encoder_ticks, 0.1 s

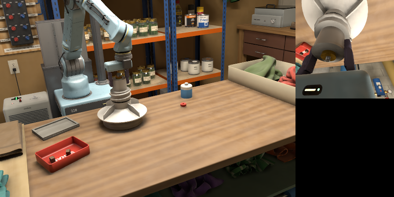R joints -7 27 11 96 -24 68 1, 553 130 177, 0 0 -100, 0 100 0, 57. Torso joints 450. Base. Camera 1591 -224 521, -86 37 -37, 42 91 -6
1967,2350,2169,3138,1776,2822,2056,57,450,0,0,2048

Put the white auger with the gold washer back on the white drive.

1966,2353,2168,3141,1777,2814,2060,46,450,0,0,2048
